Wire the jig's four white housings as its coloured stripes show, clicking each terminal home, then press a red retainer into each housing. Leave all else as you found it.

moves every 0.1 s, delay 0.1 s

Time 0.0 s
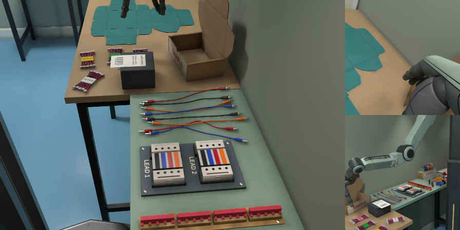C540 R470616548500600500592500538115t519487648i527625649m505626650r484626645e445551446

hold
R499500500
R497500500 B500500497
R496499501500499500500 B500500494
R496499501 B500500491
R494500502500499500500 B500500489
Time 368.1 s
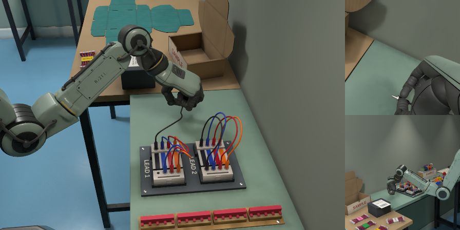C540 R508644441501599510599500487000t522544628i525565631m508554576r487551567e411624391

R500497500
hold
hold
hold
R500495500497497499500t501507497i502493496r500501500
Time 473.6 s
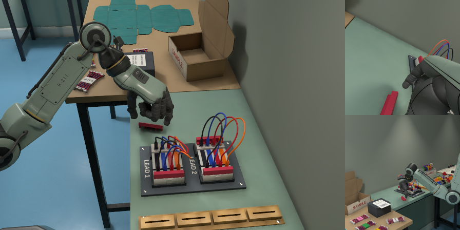C540 R484641424500600500596500471050t520509649i520603650m508552590r487548579e396629384

R500500500
R500502500500498500500
R500504501499497501500
R500505502499496501500
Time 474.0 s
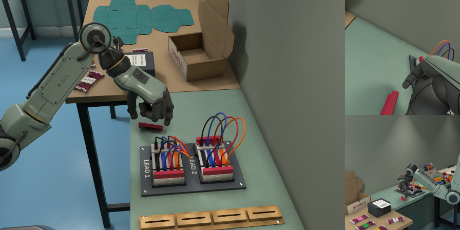C540 R484641424500600500596500473050t520509649i520603650m508552590r487548579e396629384

R500506502499496500500
R500506501499496500500
R500505501499497500500
R500505501
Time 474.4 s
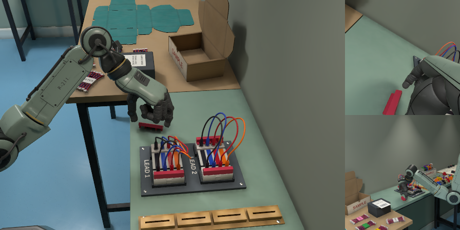C540 R484644425499600498598500478050t520509649i520603650m508552590r487548579e395629383

R500506500
R500506500
R500505500
R500505500
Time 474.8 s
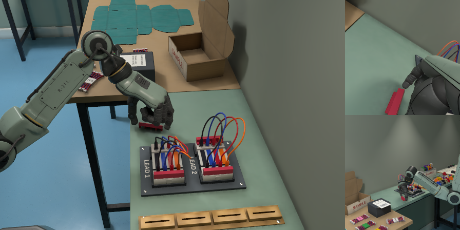C540 R484646425499600498598500479050t520509649i520603650m508552590r487548579e394630382

R500505500
R500505500
R500505500
R500504500
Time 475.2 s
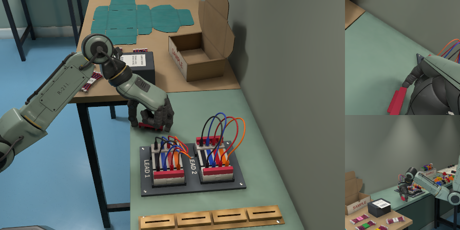C540 R484648425500600498598500479050t520508649i520603650m508552590r487548579e393630381

R500500500i500501500
hold
hold
hold
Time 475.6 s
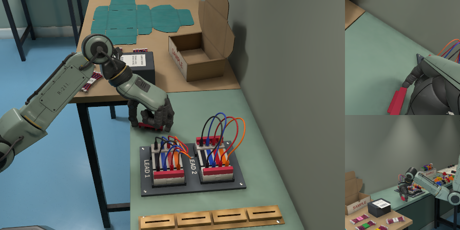C540 R484648425499600498598500479050t520509649i519604650m508552590r487548579e393630381

hold
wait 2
Rt500502499i500496497
Rt500506494i500492491
Rt501510487i500494493
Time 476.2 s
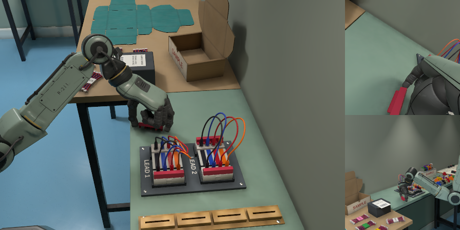C540 R484648425499600498598500479048t520510649i520601649m508552590r487548579e393630381

Rt500505493i501496492
Rt500503504i501496503m500500499
Rt499504509i501489503m500500496r500500497
Rt500512506i501486503r500500496
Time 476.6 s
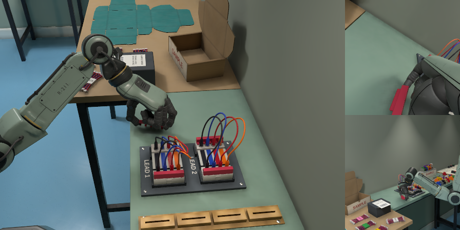C540 R484648425499600498598500479043t520513644i520599643m508552589r487548579e393630381

Rt501514501m500500496
Rt501516498i501487496m500500496r500500497
Rt501516495i501487495m500500496r500500497
Rm500500496r500500497
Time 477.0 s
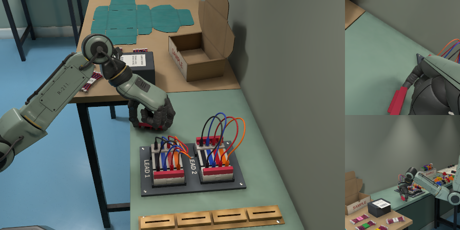C540 R484648425499600498598500479042t520513648i519596644m508553583r487549574e394630382

Rm500500496r500501497
Ri502487498m500500496r500501497
hold
Rt500513498m500501497r500501497
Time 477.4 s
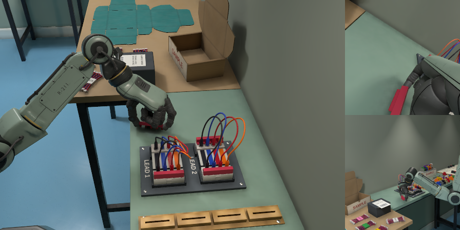C540 R484648425499600498598500479041t520515646i519598643m508553579r487550571e394630381

R500498499
R500497499
R500494500t502515499m500501499r500502498
R500491500
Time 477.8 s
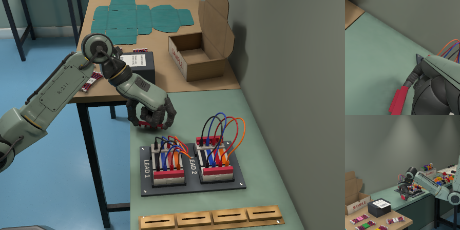C540 R484647425499600498598500479042t519514645i520597643m508554576r487551568e394630382

R500489500
R500487500
R500489500
R500493500
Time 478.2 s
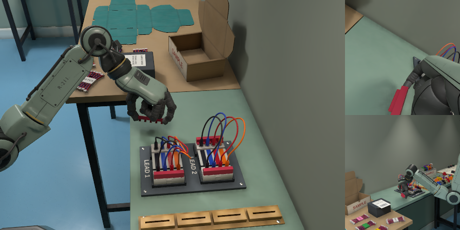C540 R484642425499600498598500479042t520514645i520597643m508554576r487552567e396629383

R500496500
hold
hold
R501494499497499501500
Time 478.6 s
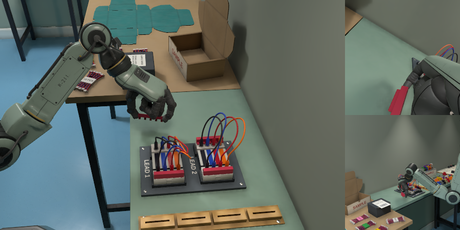C540 R484641425499600498598500479042t520514645i520597643m508554576r487552567e396629384

R503489497493497501500t501523496i502480496m500499501r500499501
R505492493488496501500t502530494i504474494
R506498489484495501500i504473494
R507500488482495501500i504473493
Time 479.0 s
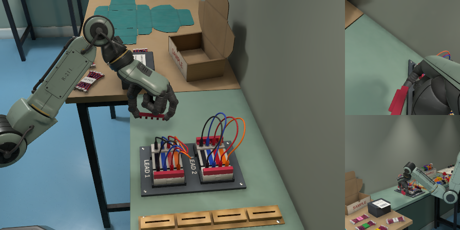C540 R486638421499598481599498485041t520515645i520597643m508553577r487551568e400628387

R507500488482495502500m500501499
R508499489482494502500
R507498488482494501500
R507499487482495501500
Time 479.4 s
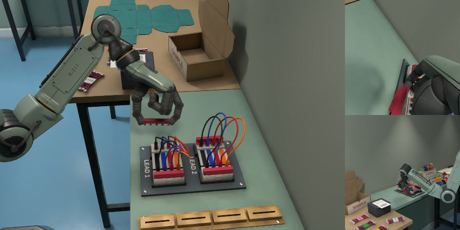C540 R489637415499590457600498493041t520515645i519596643m508554576r487551568e402627390

R507499488482495502500
R507498489482494502500
R507498489483494501500
R506500487483495501500
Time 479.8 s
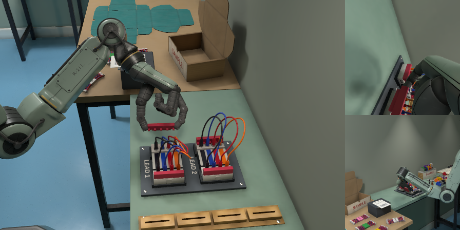C540 R493636409501575434600500501042t520514645i519596643m508554576r487551568e403626391

R505503487484495502500
R503505490490496501500
R501505493495498500500
R500503496
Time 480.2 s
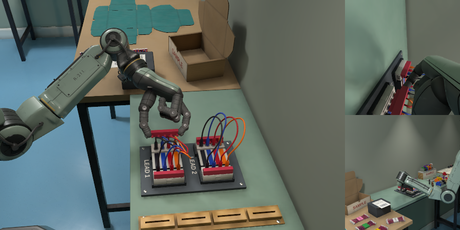C540 R495637403505561421600502508042t520514645i519596643m508554576r487551568e402627391

hold
R500500500500500500500
hold
R500500499
R500501497
R501502494501501499500
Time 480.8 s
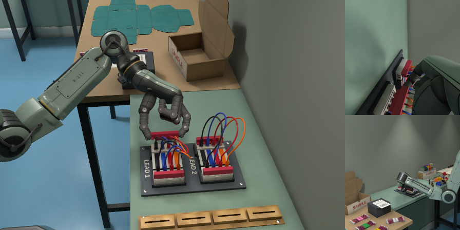C540 R495637402505560420600502508042t520514645i519596642m508554576r487551568e401627390

R501503495
R500503498
R500503500
R500504500
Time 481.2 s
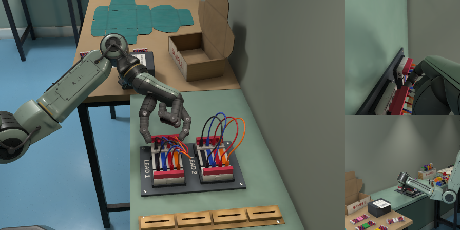C540 R495638401505561421600502507042t520514645i520596642m508554576r487551568e400627389

R500504500
R500504500
R500504500
R500503500
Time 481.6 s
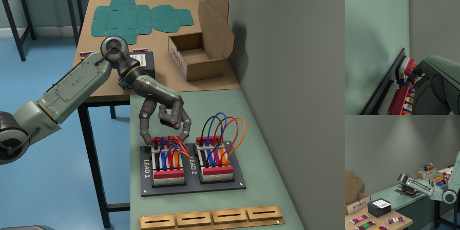C540 R495640401505561421600502507042t520514645i520596642m508554576r487551568e400628388

hold
hold
hold
R500498500494500500500
R500497501489500499500
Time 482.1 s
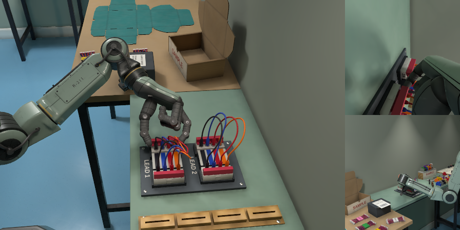C540 R495641401505560420600502507042t520514645i520596642m508554576r487551568e400628389

R500499502487500499500
R500500501487500499500
R500500500487500499500
R499500500486499499500t502530493i504474494r500501499
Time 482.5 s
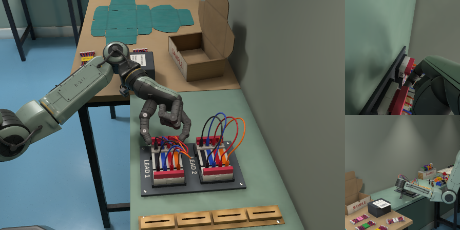C540 R495640401505545411600501507042t520514645i520596642m508554576r487551568e400627391

R499500500486499499500
R500500500488500499500
R500501500493500499500
R500503500
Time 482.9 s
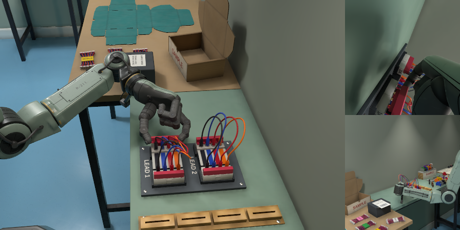C540 R495639401506526404600501507042t520514645i520596643m508554576r486552567e401627392

R500504500
R500504500
R500504500
R500505499
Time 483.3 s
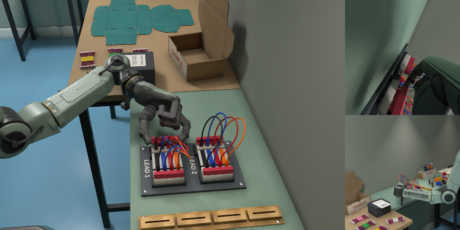C540 R495640401507524403600500507041t519514644i520596642m508554576r487552567e400627392

hold
hold
R501500498
R501497497
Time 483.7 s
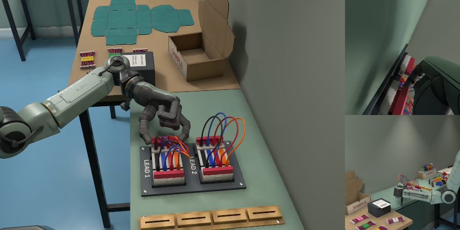C540 R495640401507524403600500507041t518515644i519596642m508554576r487552567e400627392

R500496497
R500497498
R500500499
R500502499
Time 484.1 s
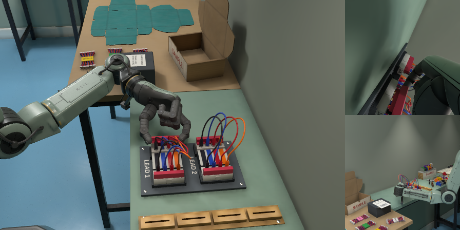C540 R495639400507524403600501507041t519515644i520596643m508554576r487552567e400627392

R500504499
R500504499t504530494
R500504499
R500505499
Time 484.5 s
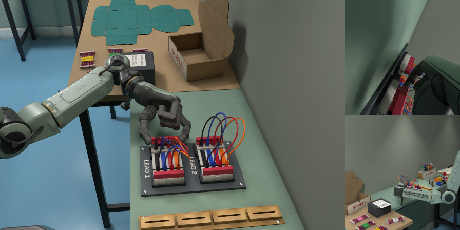C540 R495640400507524403600500507041t519515644i519596642m508554576r487552567e400627392

hold
hold
hold
R501501498
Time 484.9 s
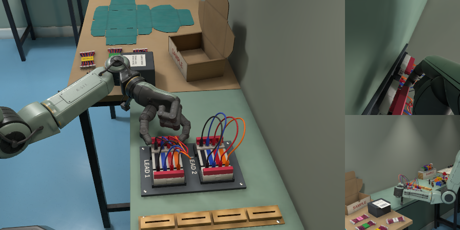C540 R495640401507524403600500507041t519514644i519596642m508554576r487552567e400627392

R501497498
R501496498
R500497499
R500500500
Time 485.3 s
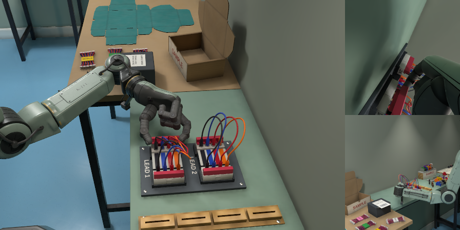C540 R495639400507524403600501507042t521514644i520596643m508554576r487552567e400627392

R500503500
R500504499
R500504499
R500505499
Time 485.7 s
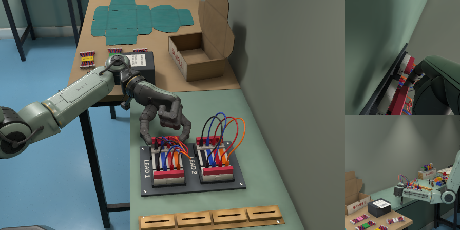C540 R495639400507524403600500507042t520514644i520596642m508554576r487552567e400627392

R500505499
hold
hold
R500501498
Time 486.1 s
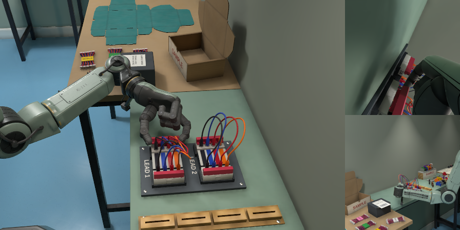C540 R495640401507524403600500507042t519514644i519596642m508554576r487552567e400627392

R500497497
R500496497
R500497498
R500500499
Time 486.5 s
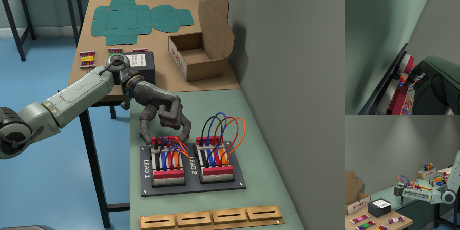C540 R495639400507524403600501507042t521514644i520596643m508554576r487552567e400627392

R500502499
R500504499
R500505498
R500505498
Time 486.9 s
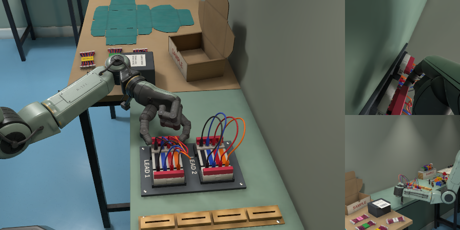C540 R495639400507524403600500507042t520514644i520596642m508554576r487552567e400627392

R500505498
R500505498
hold
hold
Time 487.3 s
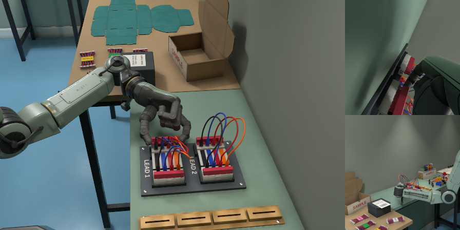C540 R495640400507524403600500507042t518514644i519596642m508554576r487552567e400627392

R500501498506500501500
R500498499512500502500
R500497499514500502500
R500498499514500502500
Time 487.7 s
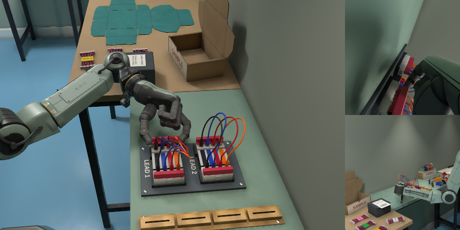C540 R495639400507533406600500507042t519514644i519596642m508554576r487552567e400627391

R500497500514500502500
R500496501513500501500
R500499500508500500500
R500503499503501500500
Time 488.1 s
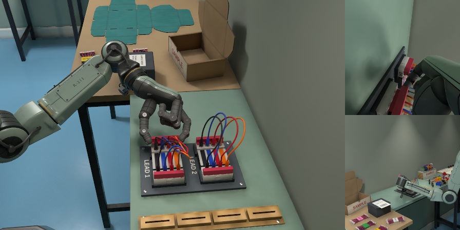C540 R495639401506553416600501508042t520514644i520596643m508554576r487552567e400628389

R500504500
R500504501500500500500
R500505500
R500505499
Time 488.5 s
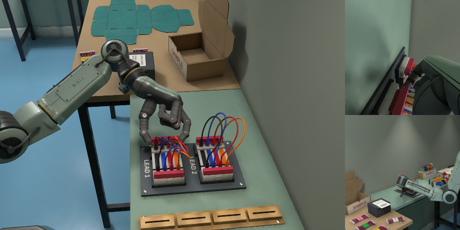C540 R495640401506554416600500507042t519514644i519596642m508554576r487552567e400627389

hold
hold
R500501499502500501500
R500497499504500501500t507530494
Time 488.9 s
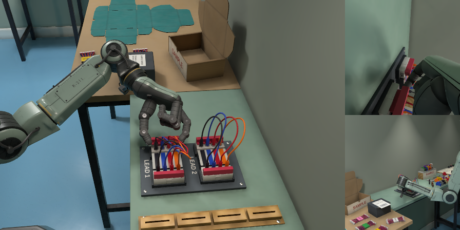C540 R495640401506555416600500507042t518514644i519596642m508554576r487552567e400628389

R501496499504499501500
R501496500504499500500
R499499500503500500500
R499503500t501530494
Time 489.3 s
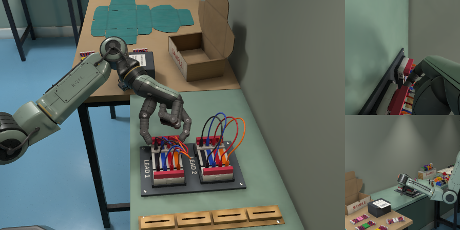C540 R495639401506560420600500508042t523514644i520596643m508554576r487552567e400628388

R500505500
R501505500
R500505499
R500505499
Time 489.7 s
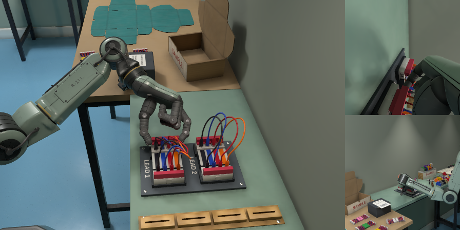C540 R495640401506560420600500508042t519514644i520596642m508554576r487552567e400628388

hold
hold
R500501500497500500500
R500499500494500500500
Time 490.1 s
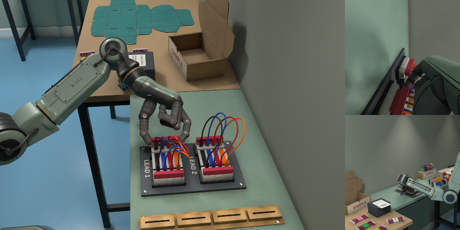C540 R495640401506560421600500508041t519514644i519596642m508554576r487552567e400628388

R500498500493500500500
R499498500493500499500
R499500500
R500503500
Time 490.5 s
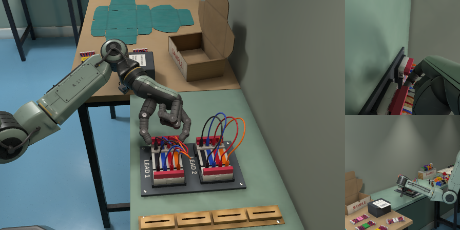C540 R495639401506553415600500507042t521514644i520596643m508554576r487552567e400628389

R501504500
R500504500
R500505500
R501504500
